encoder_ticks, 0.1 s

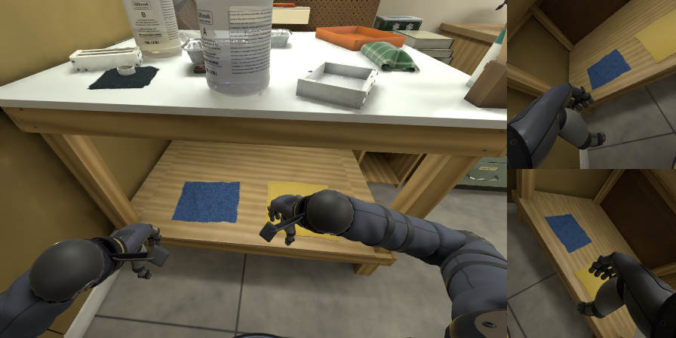R joints 36 49 -47 143 33 -96 59, 401 -161 578, 0 0 -100, 99 14 0, 60, tips 15 9 124, 21 84 125, 4 84 126, -13 85 122, -27 87 110. L joints 28 42 -38 143 29 -102 52, 401 158 579, 0 0 -100, -99 14 0, 60, tips 15 -10 124, 21 -84 125, 4 -84 125, -13 -85 122, -28 -87 109. Torso joints 333. Base. Head -14 42. Camera 131 -20 1051, 72 -18 -67, -24 -97 0
2454,2608,1517,3680,2424,951,2717,60,15,9,124,21,84,125,4,84,126,-13,85,122,-27,87,110,2369,2528,1616,3679,2382,886,2637,60,15,-10,124,21,-84,125,4,-84,125,-13,-85,122,-28,-87,109,333,0,0,2048,1890,2525

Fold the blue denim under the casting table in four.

2460,2607,1523,3683,2435,942,2717,60,15,9,124,21,85,125,4,85,126,-13,85,122,-27,86,110,2377,2525,1620,3681,2391,876,2638,60,15,-9,124,21,-84,125,4,-84,125,-13,-85,122,-27,-86,109,307,0,0,2048,1888,2526
